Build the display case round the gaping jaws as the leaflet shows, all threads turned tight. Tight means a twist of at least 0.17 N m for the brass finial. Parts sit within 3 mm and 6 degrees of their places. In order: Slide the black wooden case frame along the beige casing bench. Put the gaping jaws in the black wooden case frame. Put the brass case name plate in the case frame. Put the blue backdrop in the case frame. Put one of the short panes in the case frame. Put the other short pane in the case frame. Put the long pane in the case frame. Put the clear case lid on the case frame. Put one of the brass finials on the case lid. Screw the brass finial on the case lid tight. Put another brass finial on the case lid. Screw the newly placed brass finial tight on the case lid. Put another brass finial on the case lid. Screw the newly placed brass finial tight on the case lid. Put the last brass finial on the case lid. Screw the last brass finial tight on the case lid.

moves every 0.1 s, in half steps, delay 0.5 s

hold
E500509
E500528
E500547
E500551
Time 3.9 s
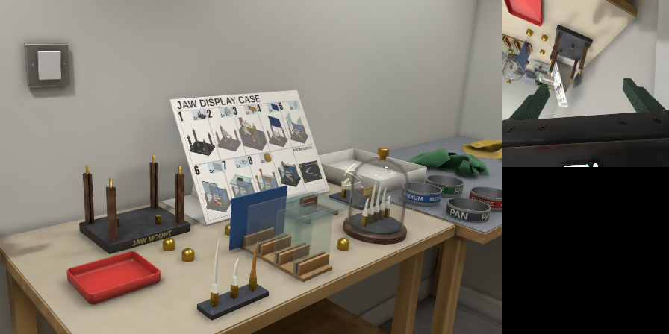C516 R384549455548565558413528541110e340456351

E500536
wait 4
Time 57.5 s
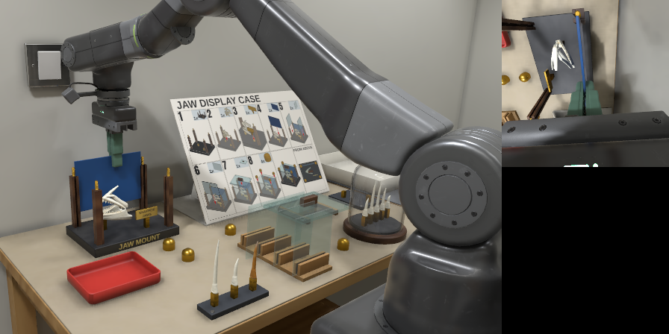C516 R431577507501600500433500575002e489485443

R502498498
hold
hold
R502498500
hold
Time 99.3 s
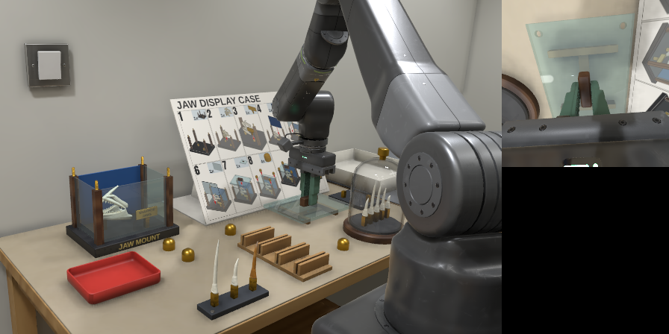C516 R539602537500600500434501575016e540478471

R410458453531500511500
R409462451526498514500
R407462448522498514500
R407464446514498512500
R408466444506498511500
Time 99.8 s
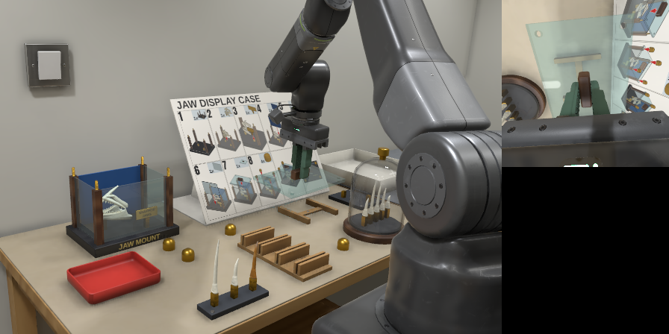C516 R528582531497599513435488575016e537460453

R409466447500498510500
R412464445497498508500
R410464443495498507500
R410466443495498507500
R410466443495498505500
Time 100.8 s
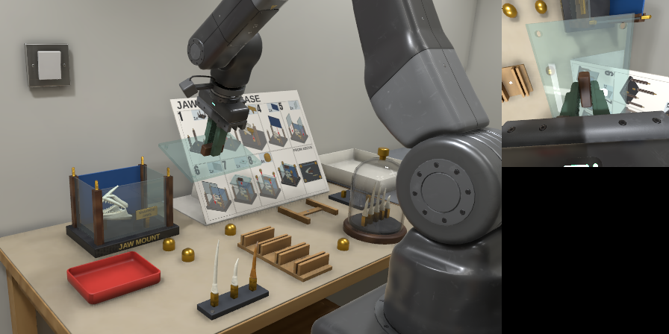C516 R479564504479593530438464570016e526448427

R427500486479500480500
R432522517483500483500
R445538540486500486500
R458542546491500490500
R477540531
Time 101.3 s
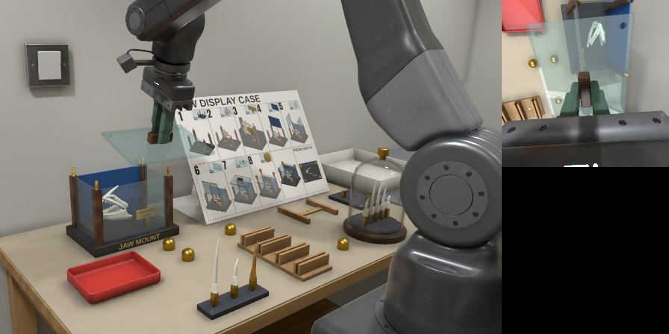C516 R455556488484597516435478573016e517450421

R492536513498500500500
R500520502
hold
hold
hold
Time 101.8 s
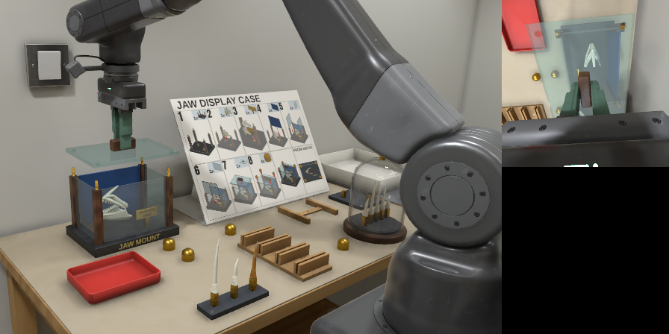C516 R437564494500600500434500575016e497470433

hold
R504498501
R506498501
hold
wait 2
R502498500
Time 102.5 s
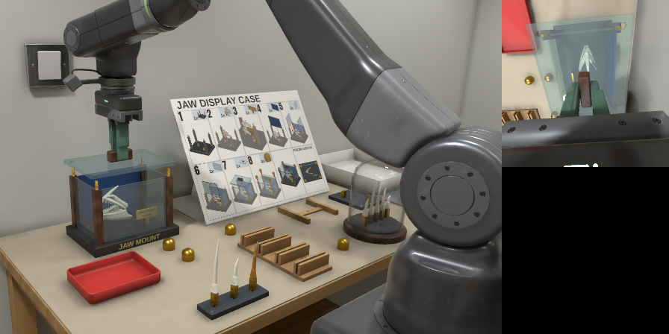C516 R436568495500600499434500575016e496471434

R502504500502500498500
R502508498
R502508498
R502508498
R502510498
R502508498
R502508500
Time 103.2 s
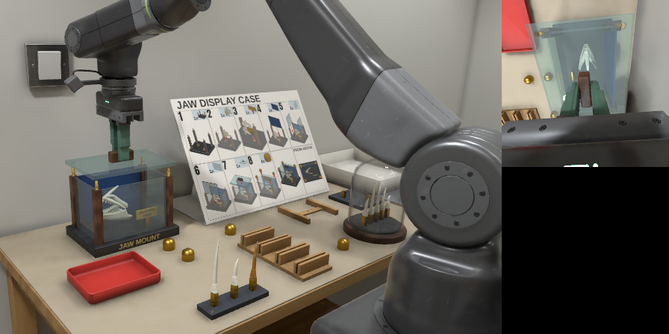C516 R437569495501600500434500575016e495472434

R502508500
R502508498
R502506498500500500514
hold
hold
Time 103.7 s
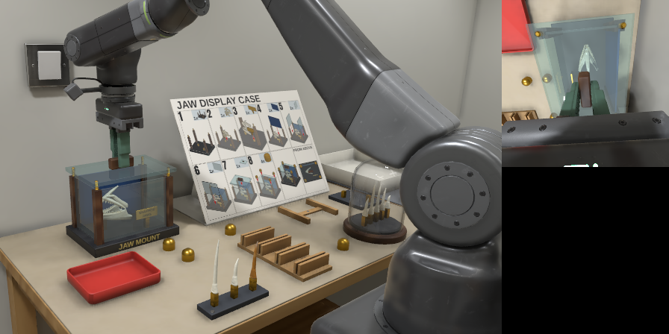C516 R437572495501600500434500575016e495473435

hold
hold
hold
hold
R502478498
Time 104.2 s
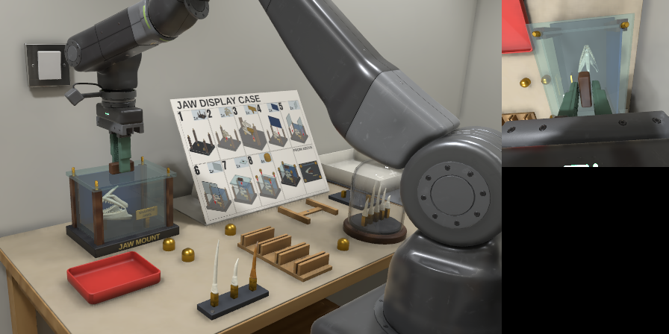C516 R437574495501600500434500575030e494474435

R502458498
R504444499500502500500
R509444495502504502503
R525462484503512505500
R541486472507524509505
R554510466509544518500
R561524463511564522507
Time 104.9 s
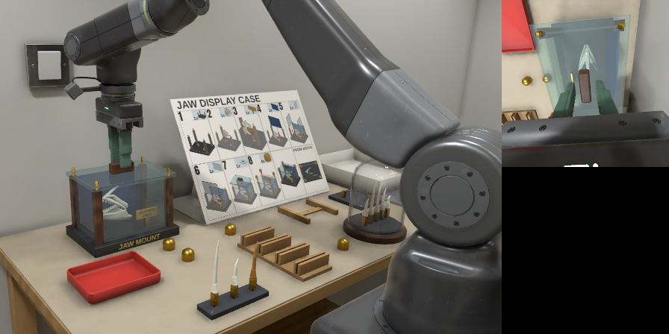C516 R437568495501600500434500575030e496471434

R565530460509572522500
R563532460503574521500
R561536461497574520500
R556544465495574519500
R547556471493574519500
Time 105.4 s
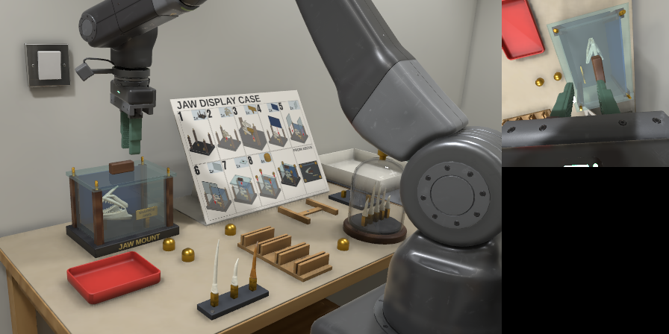C516 R446564489492599507457490590037e508457426

R538568478491572521500
R524584490491564517500
R508590499492552513500
R497574506495530507500
R497550506497512504500
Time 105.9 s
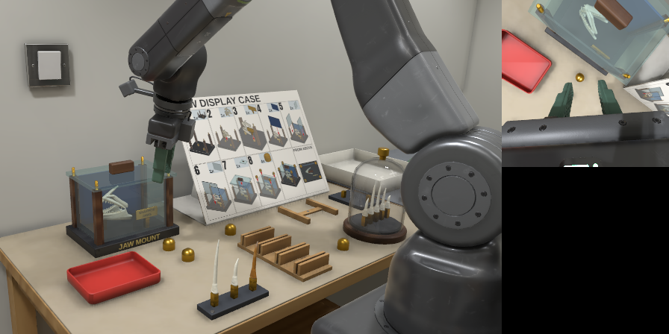C516 R462575479481597517527488595037e514451421

R497524504
hold
hold
hold
R502500500500494500500
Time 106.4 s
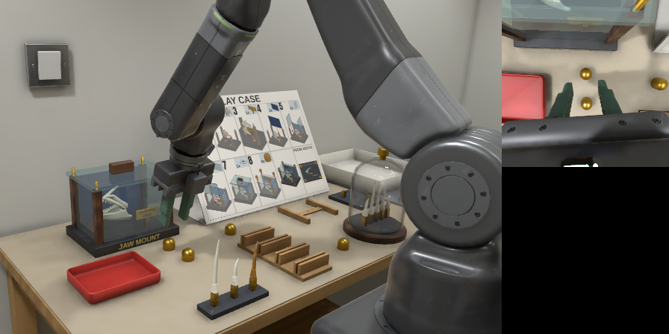C516 R466596478479596520568500574037e504461429

R502504500500488500500
R500510502500482500500
R497516506500476500500
R497528508500478500500
R493536507500486500500
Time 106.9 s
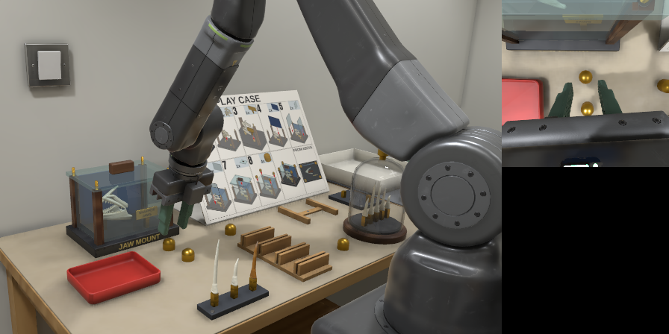C516 R465598478478596520568500574037e503462429

R493534505
R495522503500498500482
R500510500
hold
hold
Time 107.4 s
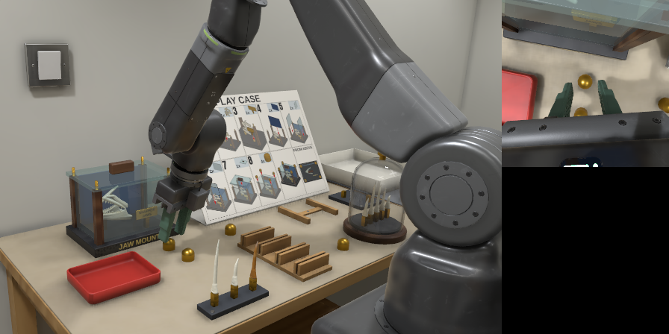C516 R464605480475596515553500585037e501467434

hold
R500500500500500500491
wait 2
R502486498
R502468498
R502442498500502500500
R502422498500504500500
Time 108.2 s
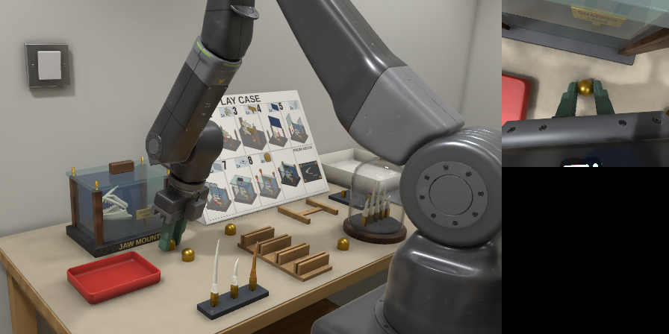C516 R463608480475596515552500585024e499469436

R502406500500506500500
R502400502500508500500
R498398510500510500500
R496398522500510500500
R496404538500510500500
R494414550500510500500
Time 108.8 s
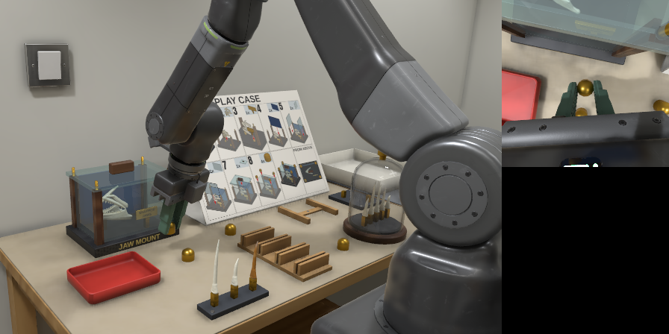C516 R463594480475596516554500584024e508458429

R491436553500508500500
R492460549502506500500
R495498540502506500500
R496530526
R498542512
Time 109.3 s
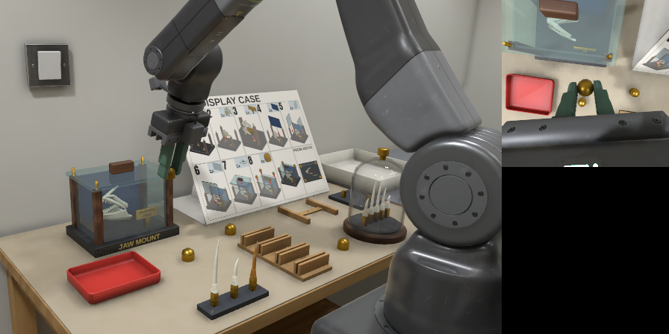C516 R462567487477596518561500579024e519449422

R502538502
R502520498
R502506498
hold
hold
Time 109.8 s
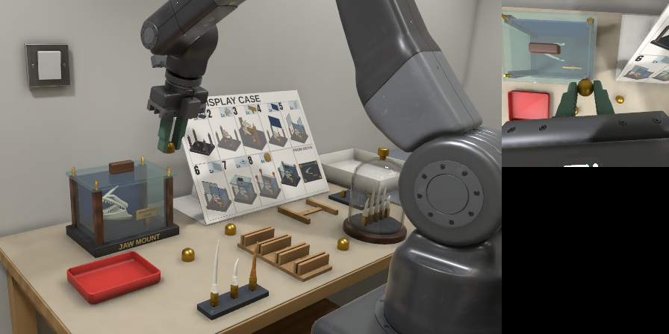C516 R460565498478596519565500576024e516453428

R500500500
R500504500
R500506500
R502506500
R502506500
R502508498
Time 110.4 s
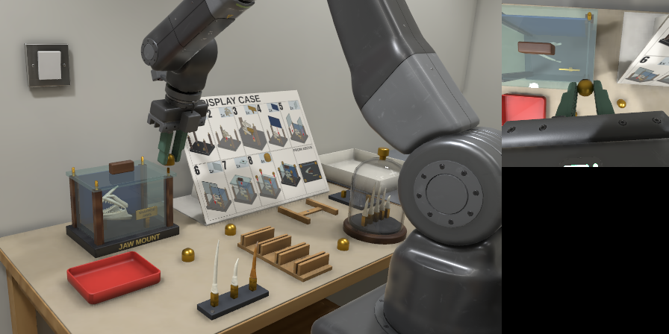C516 R460569498478596519565500576024e515454429

R502508498
R502506498
R500504498
hold
hold
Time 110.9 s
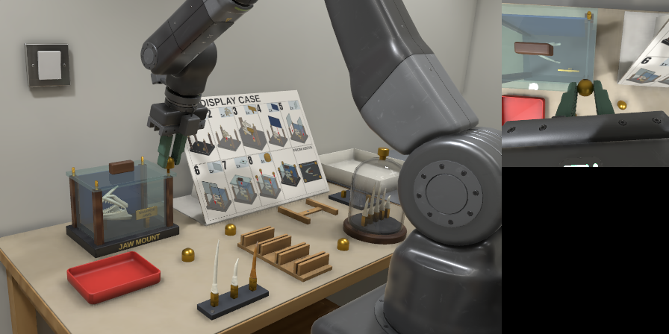C516 R460571498478596519565500576024e514455430

R502500500500500500510
hold
hold
hold
hold
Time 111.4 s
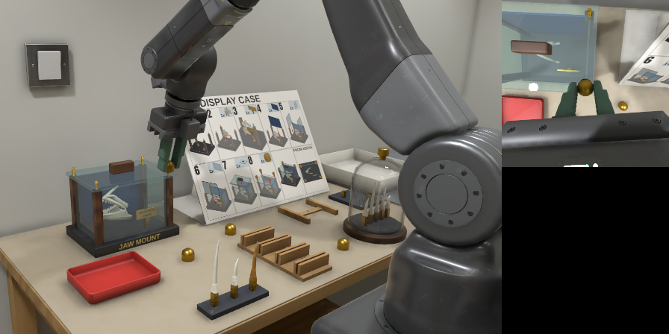C516 R460573498478596519565500576024e514455430

R500498498
hold
hold
hold
R502500498492500489500
R502502498481498479500
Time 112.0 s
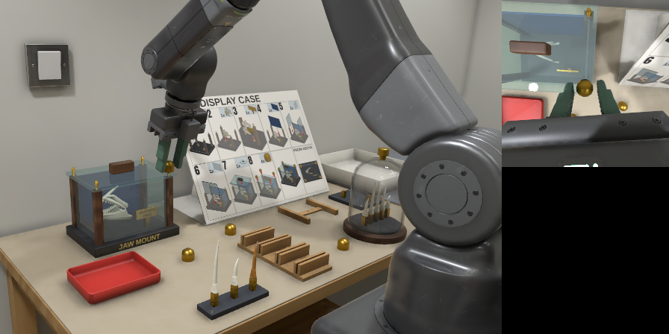C516 R460573498478596519565500576034e514456431

R500504500477486470500
R502502498475472468500
R502500498485450479500
R502500498495432493500
R502498498500424498500
R502498498500422500500
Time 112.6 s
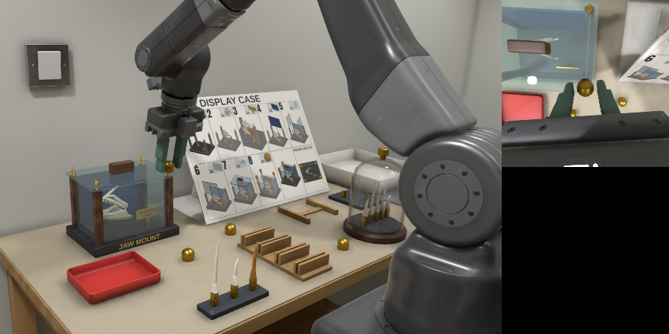C516 R460574498488599510564500577034e509460434

R502498498500422500500
R502498500500422500500
R500500498500422500500
R500500498500422502500
R502498498500422502500
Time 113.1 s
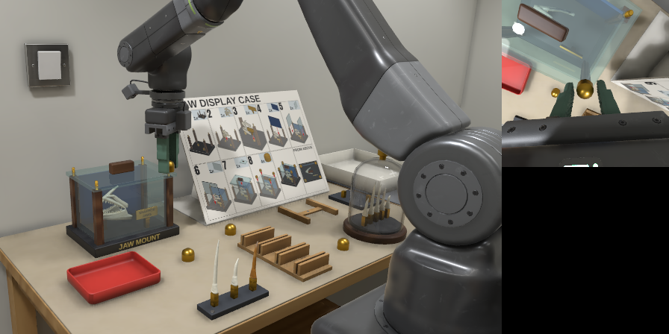C516 R460574498501600500512500599034e506464437

R502498500500422500500
R500498500500422500500
R500498498500422500500
R502498498500422500500
R502498498500424500500
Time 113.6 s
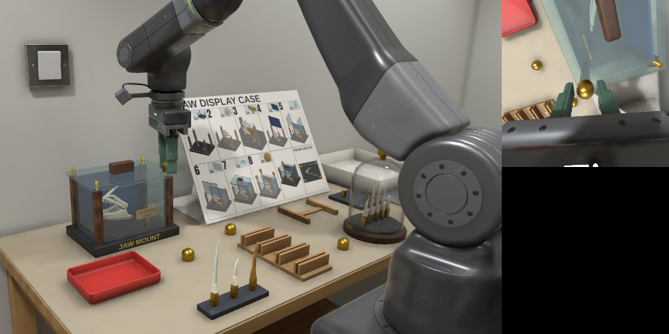C516 R460574498500600500441500581034e507464437

R502498500500424500500
R502500498500426502500
R502500498500442502500
R502498498500462500484
R500498500502480500500
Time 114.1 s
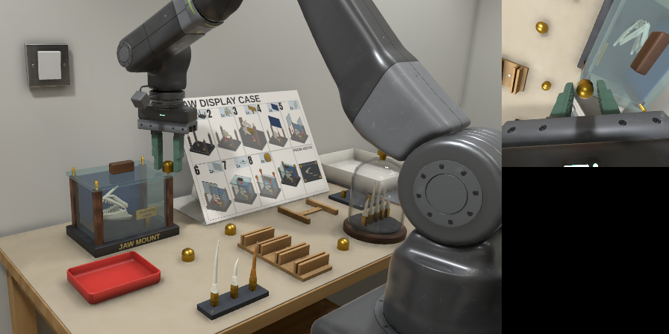C516 R460574498500600500402501520034e506464437

hold
R502498498500500500500
hold
hold
hold
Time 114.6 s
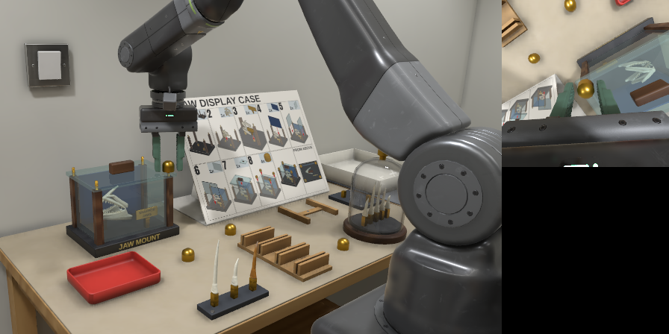C516 R460574498500600500405500468034e507464437

hold
R502498498500544500490
R502498498500588500500
R502498498500602500500
R500498498500602500500
R500498498500602500500
R500498498500604500500
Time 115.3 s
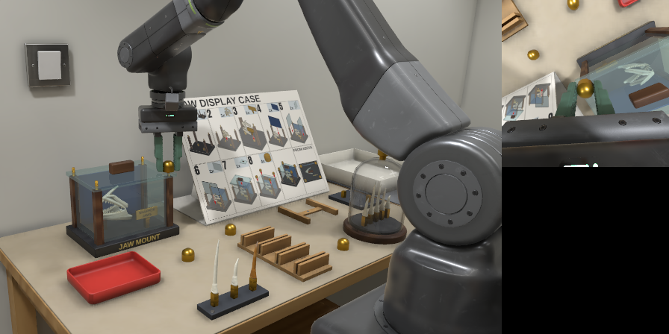C516 R460574498500600500404500471024e507464436

R500498498500604500500
R500498498500602500500
R500498498500602500500
R500498500500604500500
R500498500500604500500
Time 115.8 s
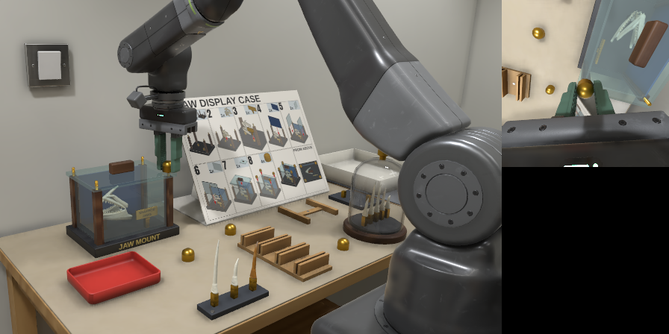C516 R460574498500600500416500554024e507464437

R500498500500602500500
R500498500500602500500
R500498500502604500500
R500498500502604500500
R500498500500602500500
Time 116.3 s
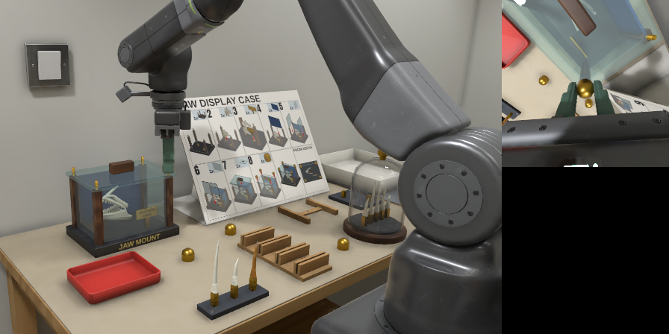C516 R461574498500600500508500600024e506464437

R500498500500602500500
R500498502502604500500
R500498502502604500500
R502498502502602500500
R502498502502602500500
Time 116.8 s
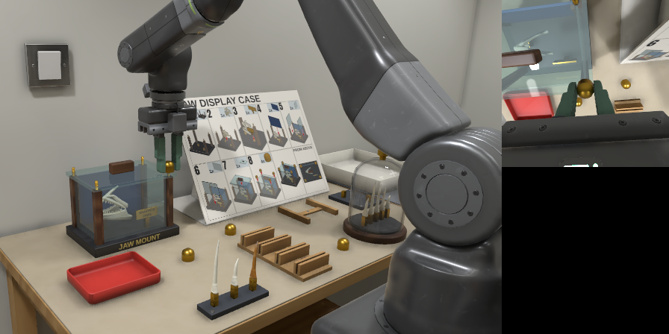C516 R460574498500600499587500549024e506464437

R502498502500604500500
R502498500500604500500
R502498500502602498500
R502498500500602498500
R502498500500604500500
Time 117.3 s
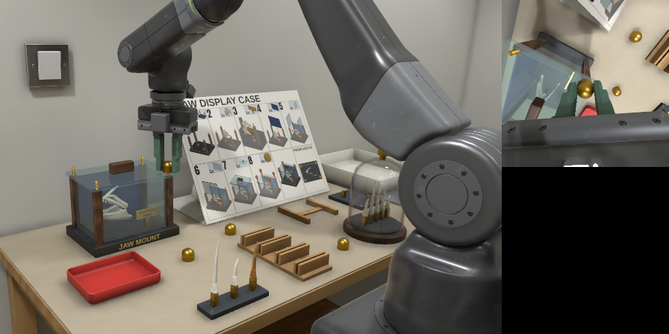C516 R460574498500600500589500455024e507464437

R502498500502604500500
R502498500500596500510
R502498500500560500508
hold
R502498498
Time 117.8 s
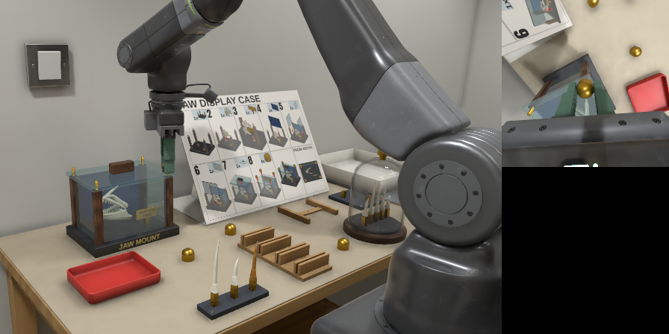C516 R460574498500600500513500401024e506464437

R502498498500492500500
R502498498500456500500
R502498498500416500500
R502500498500398500500
R500500498500396500500
